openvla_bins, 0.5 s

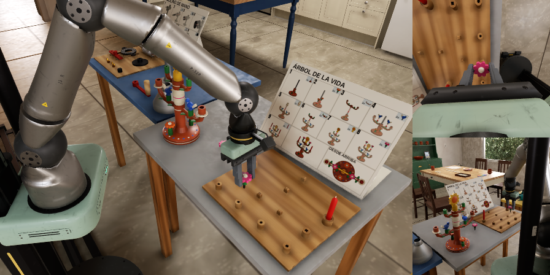R 101 104 815, 10 86 51, -78 38 -49, 35. Base. Camera 1514, -1 -80 -60

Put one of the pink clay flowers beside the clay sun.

94 43 153 128 133 132 70 128 128 128
